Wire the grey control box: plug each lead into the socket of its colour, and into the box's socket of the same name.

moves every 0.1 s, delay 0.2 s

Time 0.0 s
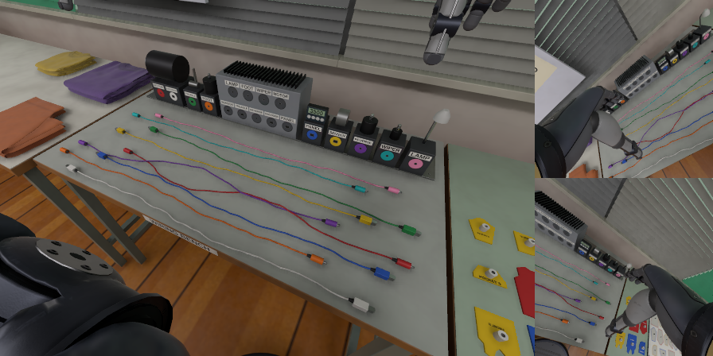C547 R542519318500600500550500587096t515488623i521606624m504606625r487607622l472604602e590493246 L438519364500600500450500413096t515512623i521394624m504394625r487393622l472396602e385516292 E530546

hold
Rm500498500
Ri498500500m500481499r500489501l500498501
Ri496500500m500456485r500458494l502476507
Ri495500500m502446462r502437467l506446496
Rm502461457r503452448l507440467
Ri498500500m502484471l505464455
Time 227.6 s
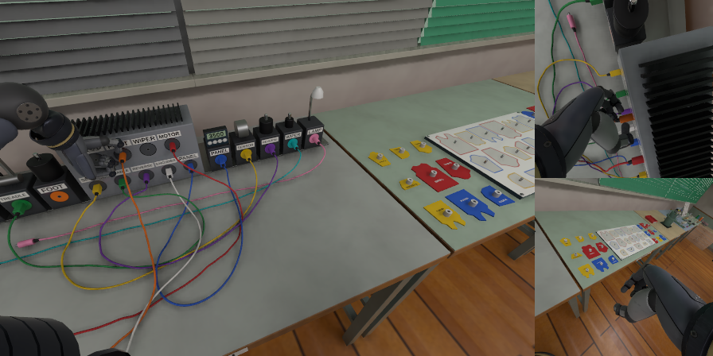C543 R621553286480597516564501576013t515527625i515567626m507543574r490540566l478539560e634552196 L410590367553553567548417528018t517476606i517430608m506457574r490460565l478460558e367559270 E520543

L504488494504515508500t502513512i500490510l501501501
L505488494504515508500t501507506
L506488493504516509500
L508489494504516509500t500501501
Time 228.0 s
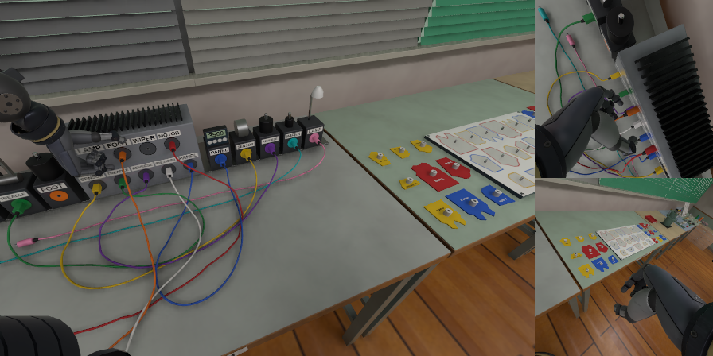C543 R621552286480597516564501576013t515527625i515567626m507543574r490540566l478539560e634552196 L411584363560556558561422512050t516497623i515408625m506457574r490460566l479461559e367560268 E520543

L508489495505516508500t499501500
L509488495505516508500
L510488495504515509500
L511489495504515509500
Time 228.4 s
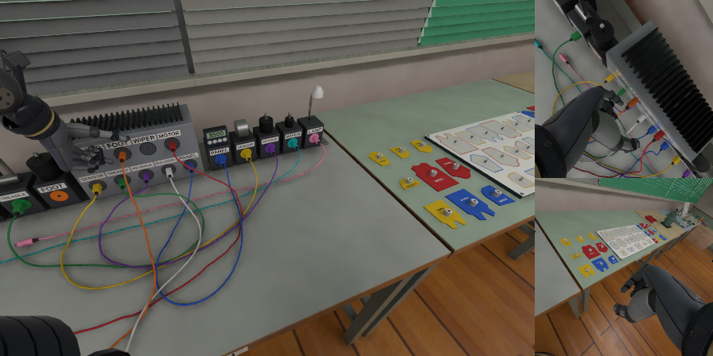C543 R621552286480597516564501576013t515527625i515567626m507543574r490540566l478539560e634552196 L415579360565560547571430491051t516498624i515408625m506457574r490460566l479461559e367560268 E520543

L511489495504516508500
L512488496505516508500
L513488496505515508500
L513489496504515508500
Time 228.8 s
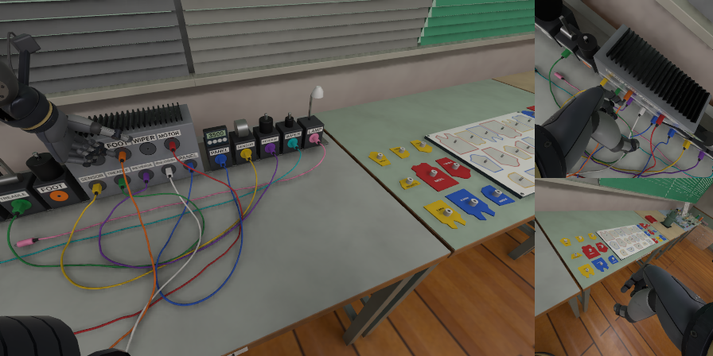C543 R621552286480597516564500576013t515527625i515567626m507543574r490540566l478539560e634552196 L419575358566566537575440472051t515498624i515408625m506457574r490460566l479461559e367559269 E520543

L513489497504516509500
L513489497504516509500
L513489497504515508500
L513489497504515508500
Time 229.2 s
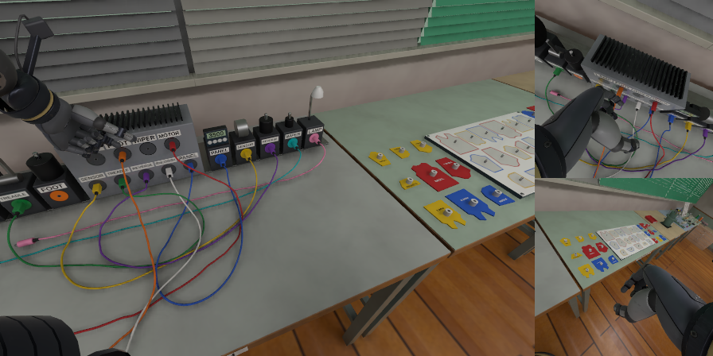C543 R621552286480597516564500576013t515527625i515567626m507543574r490540566l478539560e634552196 L424570356564572526573452451051t515498624i515408625m506457574r490460566l479461559e367558272 E520543

L513489497505516508500
L513489498505516508500
L513489498504515508500
L513489498504515509500
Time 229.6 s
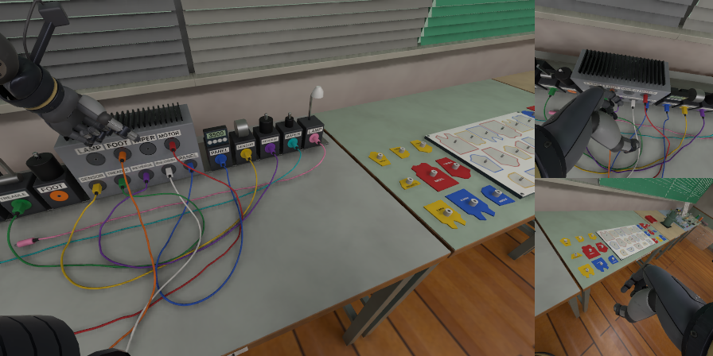C543 R621552286480597516564500576013t515527625i515567626m507543574r490540566l478539560e634552196 L430566354560578516564465432051t515498624i515408625m506457574r490460566l479461559e368557276 E520543

L512490498504516509500
L512490499504516508500
L511490499505515508500
L510490499505515508500
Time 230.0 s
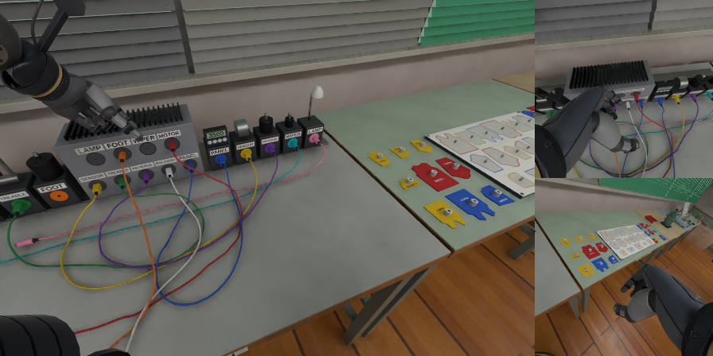C543 R621552286480597516564500576013t515527625i515567626m507543574r490540566l478539560e634552196 L435562353552585508550477417051t515498624i515408625m506457574r490460566l479461559e370555280 E520543

L509491499504516508500
L509491499504516508500
L508491499504516508500
L507491499505515509500
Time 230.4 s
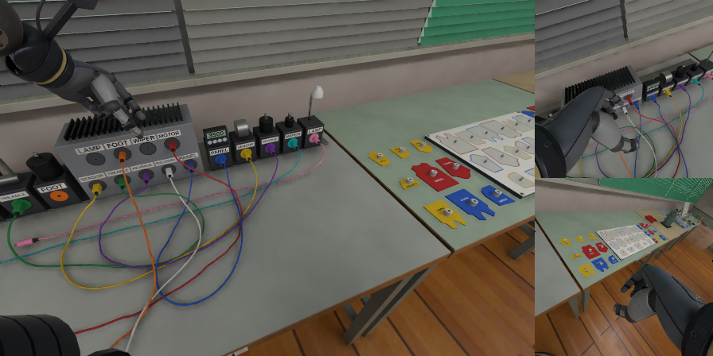C543 R621552286480597516564500576013t515527625i515567626m507543574r490540566l478539560e634552196 L439557352541591502529489405051t515498624i515408625m506457574r490460566l479461559e372552285 E520543

L506490499505515508500
L505489499504514508500
L503491500503511506500
L501496500
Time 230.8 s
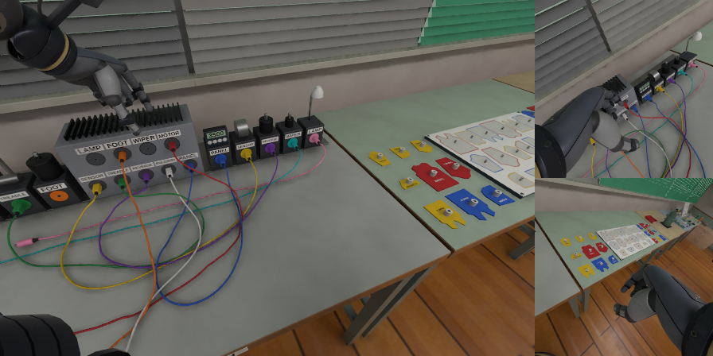C543 R621552286480597516564500576013t515527625i515567626m507543574r490540566l478539560e634552196 L442554352531595501510498400051t515498624i515408625m506457574r490460566l479461559e373551288 E520543

hold
hold
hold
hold
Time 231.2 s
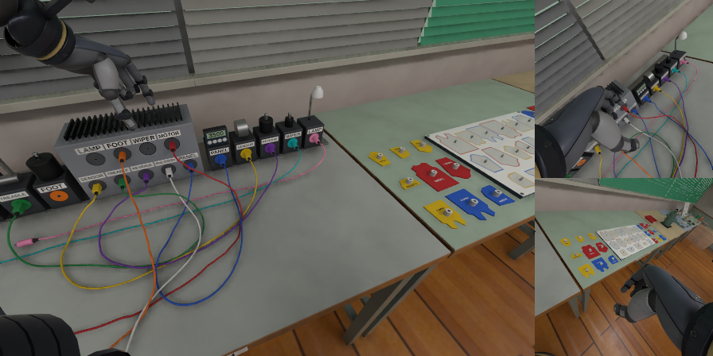C543 R621552286480597516564500576013t515527625i515567626m507543574r490540566l478539560e634552196 L442551352526597501500501400051t515498624i515408625m506457574r490460566l479461559e374550289 E520543

hold
Rt500499500i500502500
Rt500491502i499511502
Rt500477502i499525502
Rt500468499i500532498
Rt500471496i501525495
hold
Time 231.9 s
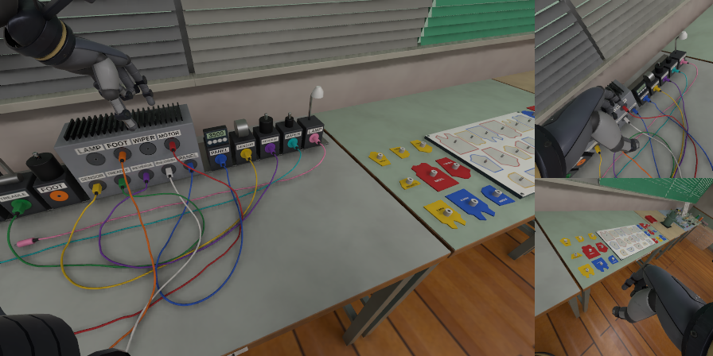C543 R621552286480597516564500576031t515517627i514581628m507543574r490540566l478539560e634552196 L442552352526597501500501400051t515498624i515408625m506457574r490460566l479461559e374550289 E520543

hold
hold
Ri500504499
hold
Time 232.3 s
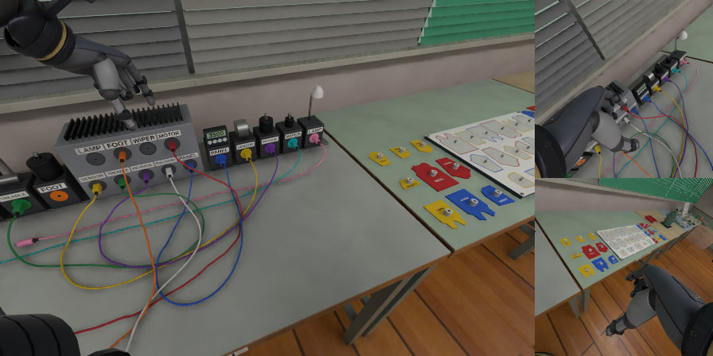C543 R621552286480597516564500576070t515488623i515602625m507543574r490540566l478539560e634552196 L442552352526597501500501400051t515498624i515408625m506457574r490460566l479461559e374550289 E520543

hold
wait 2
Rt500506502i500498501
Rt500516502i500490502 L500501500
Rt500516499i500489502
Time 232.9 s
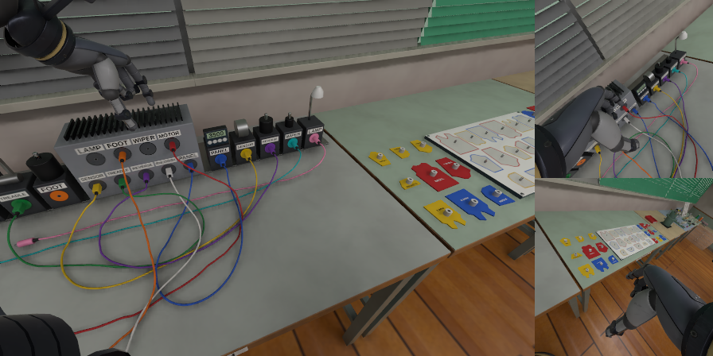C543 R621552286480597516564500576072t515488623i515605624m507543574r490540566l478539560e634552196 L442552352526597501500501400051t515498624i515408625m506457574r490460566l479461559e374550289 E520543

Rt500511497i500490500 L500501500
Rt500507491
Rt501510485i500498497
Rt501509486i500493487
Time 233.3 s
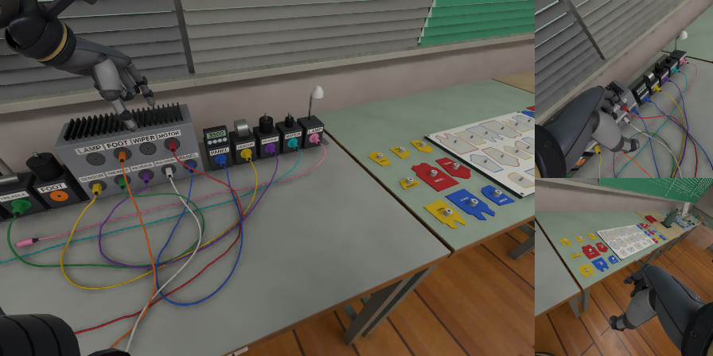C543 R621552286480597516564500576046t515506622i515590627m507543574r490540566l478539560e634552196 L442552352526597501500501400051t515498624i515408625m506457574r490460566l479461559e374550289 E520543

Rt501511491i501489482 B500500501
Rt501511496i501490485 B500500505
Rt501506499i501490494 B500500512
R499500500i501490499 B500500519
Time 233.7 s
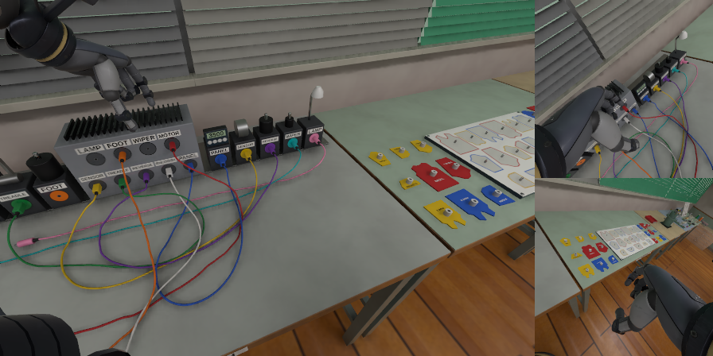C543 R621552286480597516564500576030t516517608i516580614m507543574r490540566l478539560e634552196 L442552352526597501500501400051t515498624i515408625m506457574r490460566l479461559e374551289 E520543

Ri501495500 B500500525
R499500501i501496500 L499500500 B500500530
Ri500498500 B500500536
Rt500503500 B500500542
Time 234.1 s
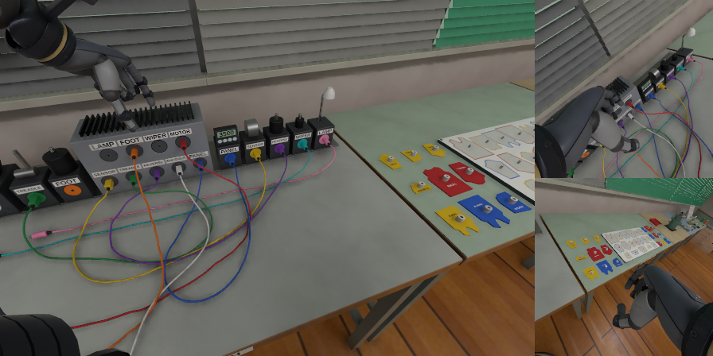C543 R621552286480597516564500576018t517523607i517569608m507543574r490540566l478539560e634552196 L442552352526597501500501400051t515498624i515408625m506457574r490460566l479461559e374550289 E520543

Rt500502499i500497499 B500500548
Rt500507498i501492497m500500498r500500498l501500498 L499500499 B500500552
Rt500501499i500498499m499500500r500500499l501500500 B500500557
R499499500t500500501i499503501r500500501 B500500562
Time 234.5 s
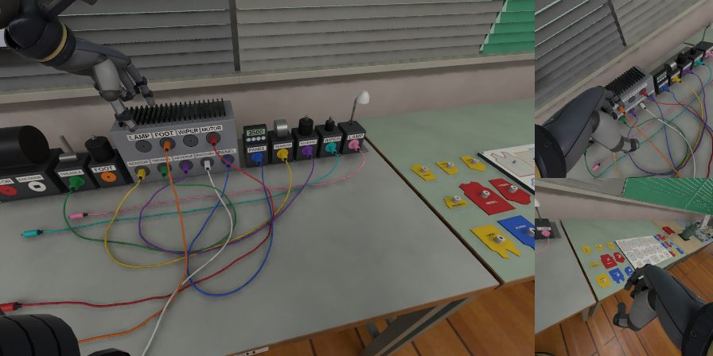C543 R621552287480597516564501576015t517525606i517567608m507543574r490540566l478539560e634552196 L442552352526597501500501400051t515498624i515408625m506457574r490460566l479461559e373551289 E520543

Ri499505502m500500501r500500501l500500501 B500500566
L499500500 B500500569
R500500500 B500500573
R500500500 B500500577
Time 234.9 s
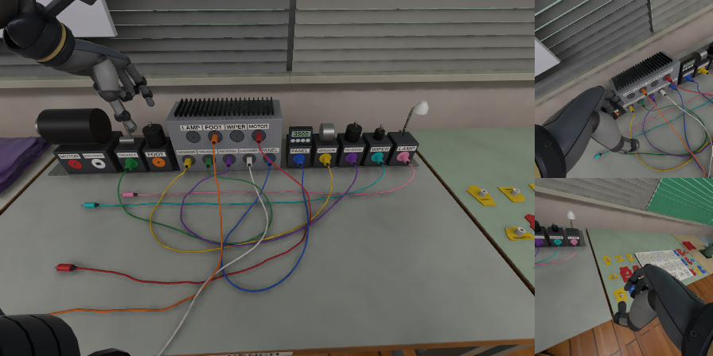C543 R621552287480597516564501576013t517527606i517566608m506543574r490540566l479539560e634552197 L442552351526597501500501400051t515498624i515408625m506457574r490460566l479461559e373551289 E520543

B500500579
B500500581
B500500583
R500500500 B500500585
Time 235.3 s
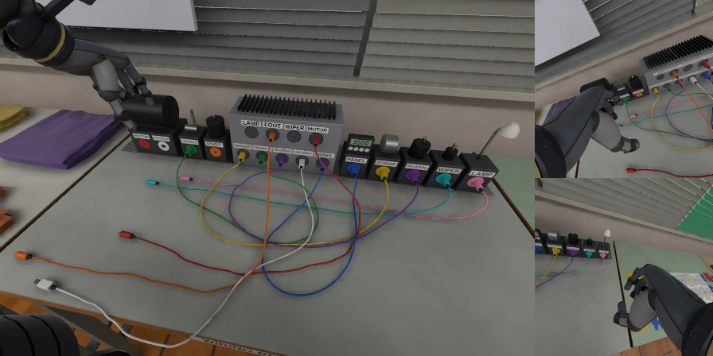C543 R621552287480597516564501576014t517527607i517567608m506543574r490540566l479539560e634552197 L442552351526597501500501400051t515498624i515408625m506457574r490460566l479461559e373551289 E520543

R499500500501499500500 B500500585
B500500586
B500500586
R500500500 B500500586
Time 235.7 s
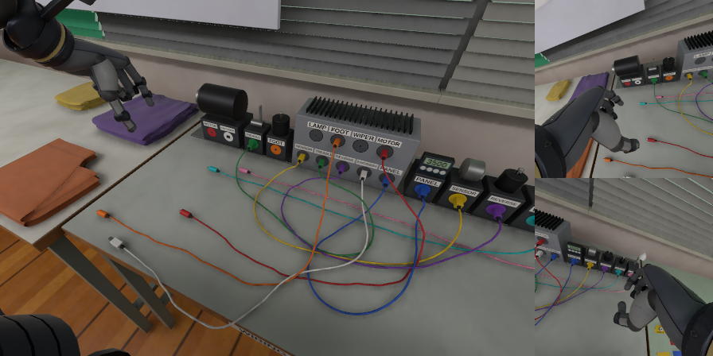C543 R621552287480597517564500577014t517527607i517567608m506543574r490540566l479539560e634552196 L442552351526597500500501400051t515498624i515408625m506457574r490460566l479461559e373551289 E520543

B500500584
B500500583
B500500581
B500500579
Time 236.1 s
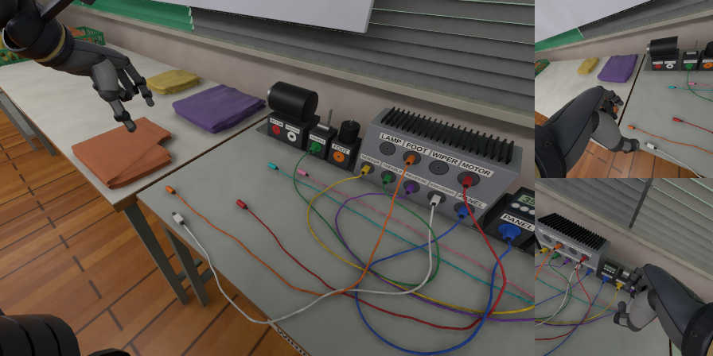C543 R621552287480596517564500577014t517527607i517567608m506543574r490540566l479539560e635552200 L442552351526597500500501400051t515498624i515408625m506457574r490460566l479461559e371551285 E520543

B500500576
B500500573
B500500570
B500500566
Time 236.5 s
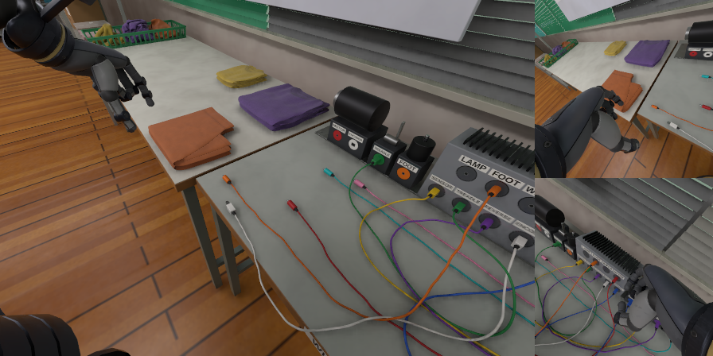C543 R621552287480596517564500577014t517527607i517567608m506543574r490540566l479539560e634552196 L442552351526597501500501400051t515498624i515408625m506457574r490460566l479461559e373551289 E520543

B500500561
B500500556
R501500499 B500500552
B500500547
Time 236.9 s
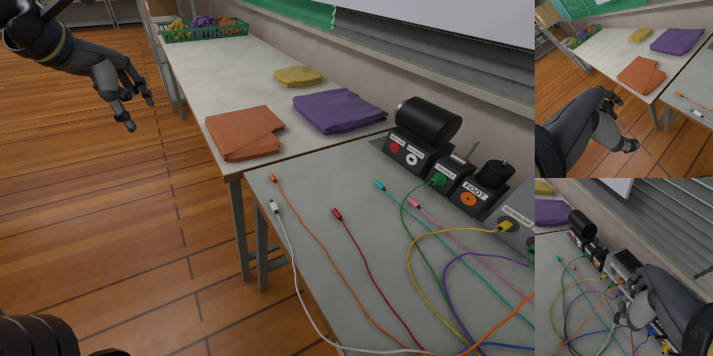C543 R621552287480596517564500577014t517527607i517567608m506543574r490540566l479539560e635552199 L442552351526597501500501400051t515498624i515408625m506457574r490460566l479461559e372551286 E520543

B500500541
L501500500 B500500535
R500500499 B500500529
B500500524
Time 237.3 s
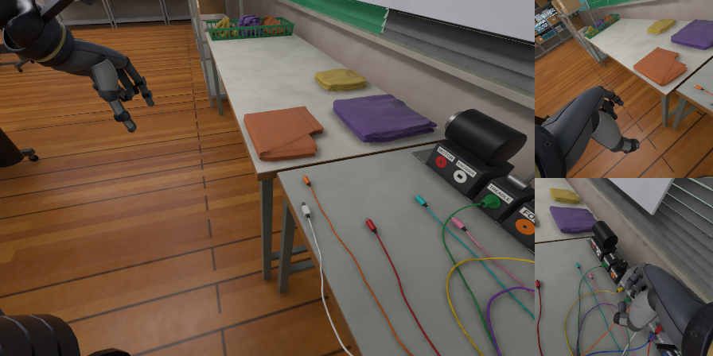C543 R621552287480596517564500577014t517527607i517567608m506543574r490540566l479539560e634552196 L442552351526597501500501400051t515498624i515408625m506457574r490460566l479461559e373551289 E520543

R500500499500501500500 B500501518
R501500499 L501500501 B500501511
B500501505
L501499500
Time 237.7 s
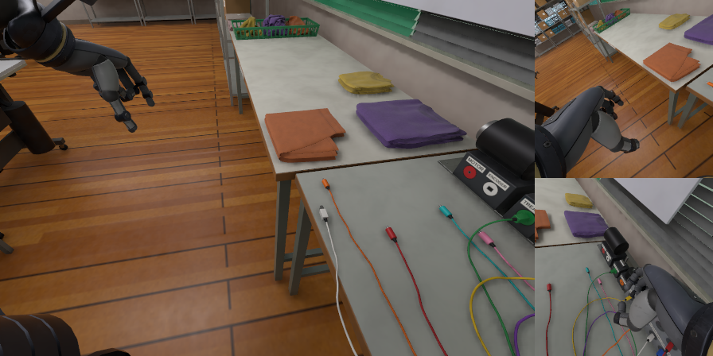C543 R621552287480596517564500577014t517527607i517567608m506543574r490540566l479539560e634552196 L442552351526597501500501400051t515498624i515408625m506457574r490460566l479461559e373551289 E520543

R500500500
hold
hold
B500500500
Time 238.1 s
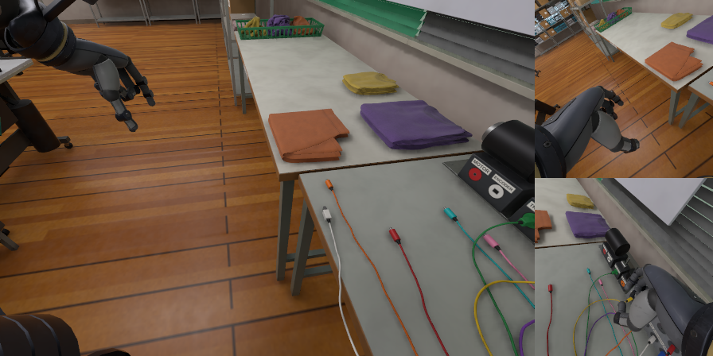C543 R621552286480596517564500576014t517527607i517567608m506543574r490540566l479539560e634552196 L442552352526597501500501400051t515498624i515408625m506457574r490460566l479461559e374550289 E520543

E487499
E460496
E426493
E395490
E374489
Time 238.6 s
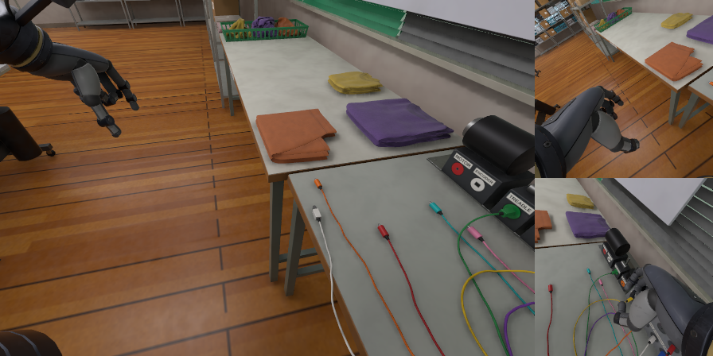C542 R616552297478596515557500582014t517527607i517567608m506543574r490540566l479539560e636552208 L432552346526597503509501400051t515498624i515408625m506457574r490460566l479461559e369551278 E515542

E368488
E378489
E404491
E439495
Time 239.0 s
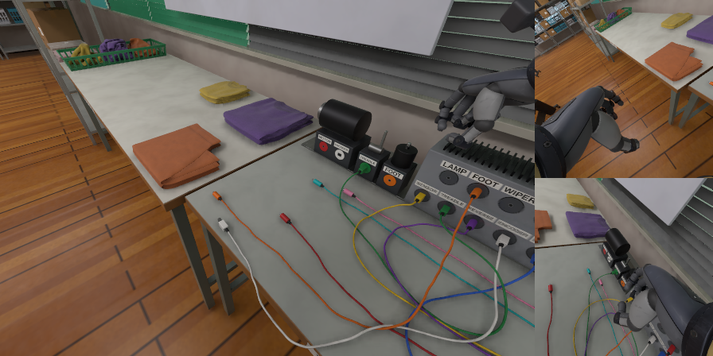C539 R567553346474596502509500600014t517527607i517567608m506543574r490540566l479539560e629553279 L383553296521597515557501418051t515498624i515408625m506457574r490460566l479461559e362552206 E485539

hold
hold
hold
hold
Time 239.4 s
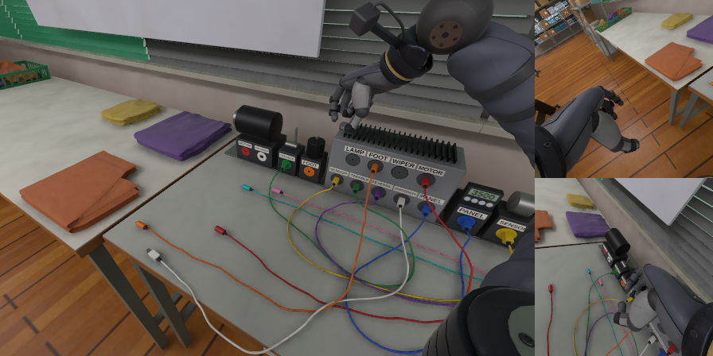C538 R533554359474596495482500598014t517527607i517567608m506543574r490540566l479539560e611554312 L369553262516597520577501437051t515498624i515408625m506457574r490460566l479461559e374552170 E469538

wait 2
R496514505
R491529511500501500500
R488538517500505502500
R485541520501510504500
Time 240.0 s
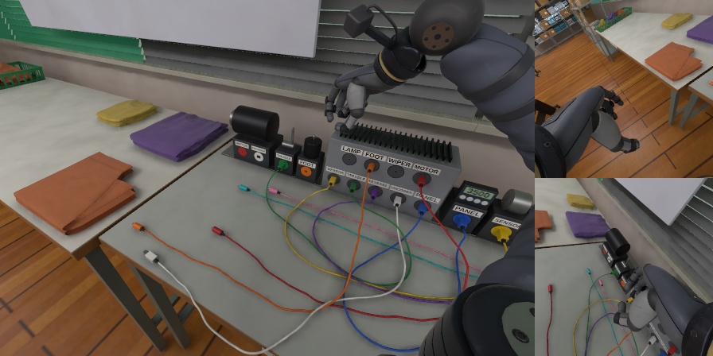C538 R531556360474596495481500598014t517527607i517567608m506543574r490540566l479539560e611554312 L369553262516597520578501437051t515498624i515408625m506457574r490460566l479461559e374552169 E469538

R483542521501513505500
R482542522501513506500
R482541523502513506500
R482541523502513505500
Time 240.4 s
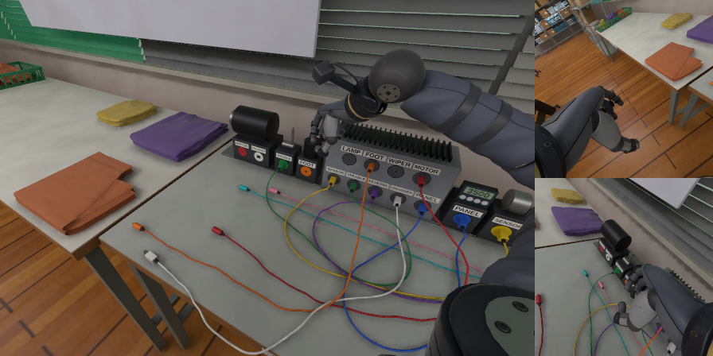C538 R525573369469595499494499600014t517527607i517567608m506543574r490540566l479539560e611556312 L369553262516597520578501437051t515498624i515408625m506457574r490460566l479461559e374552169 E469538

R481541523501513505500
R481541523501513505500
R482541522501513505500
R483541522501514505500
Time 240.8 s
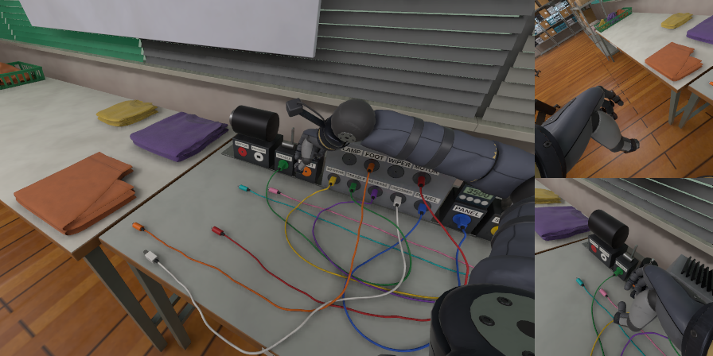C538 R517591379462592507513498599014t517527607i517567608m506543574r490540566l479539560e605561319 L369553262516597520578501437051t515498624i515408625m506457574r490460566l479461559e374552169 E469538

R484540520502515506500e477518516
R485537518502516506500
R489530513501515506500
R493523507501512505500
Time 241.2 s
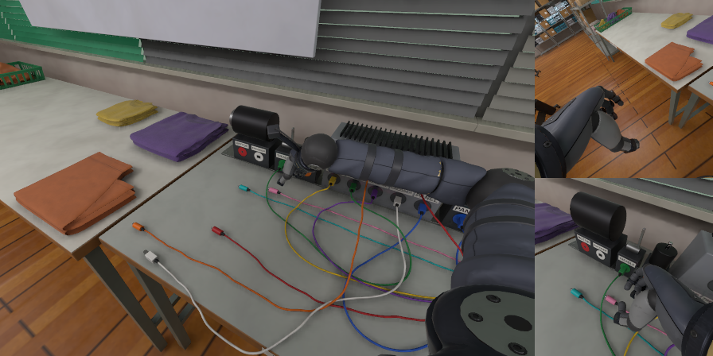C538 R508611390457588518536499593014t517527607i517567608m506543574r490540566l479539560e594571327 L369553262516597520578501437051t515498624i515408625m506457574r490460566l479461559e374552169 E469538

R497514503501507503500
R499507501
hold
R500501500
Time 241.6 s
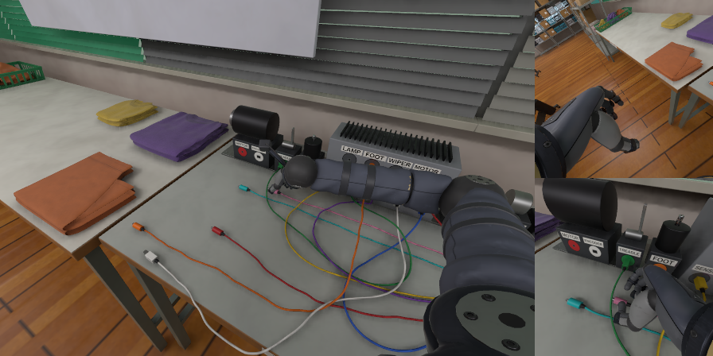C538 R505619393455586525549500587014t517527607i517567608m506543574r490540566l479539560e590576329 L369554262516597520578501437051t515498624i515408625m506457574r490460566l479461559e374552169 E469538

hold
hold
hold
R500506499
R500512498500501500500
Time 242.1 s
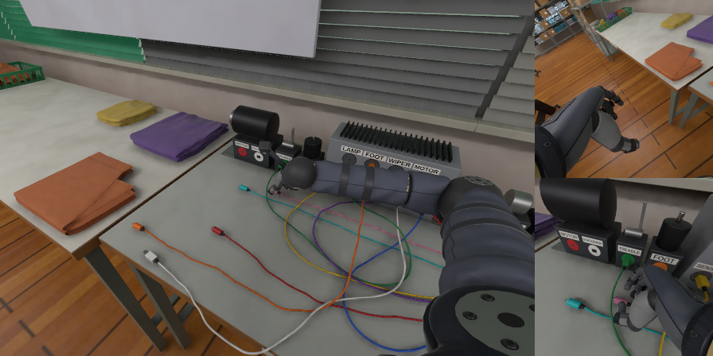C538 R505620393455586525549500587014t517527607i517567608m506543574r490540566l479539560e590576329 L369554262516597520578501437051t515498624i515408625m506457574r490460566l479461559e374552169 E469538

R500514498
R500512500
R501510500
R501508500
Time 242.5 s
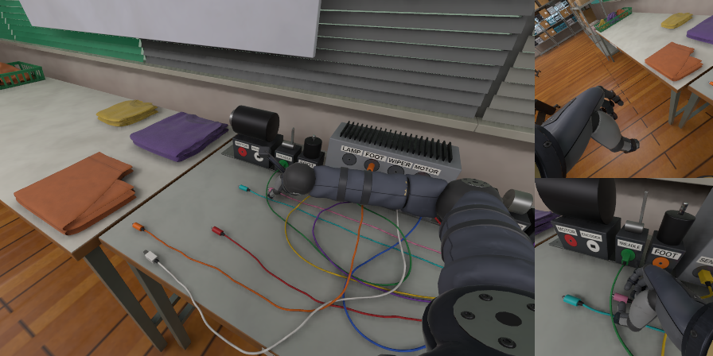C538 R505624393455586526550500587014t517527607i517567608m506543574r490540566l479539560e590577329 L369553262516597520578501437051t515498624i515408625m506457574r490460566l479461559e374552169 E469538

R500504500
hold
Rt500504500i500496500
Rt500505500i500495500
